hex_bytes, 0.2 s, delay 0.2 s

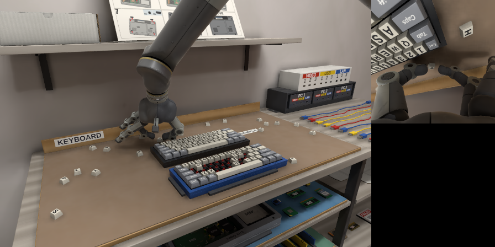R -97 318 730, -8 90 42, -100 -9 0, 22, tips 0 -24 158, 30 125 157, 0 21 160, -30 125 157. Base. Camera 352, -1 35 94, 100 2 0

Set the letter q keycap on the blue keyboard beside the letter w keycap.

7C07F7858800800800E8080083D8028008008008007C6803800800800800800800
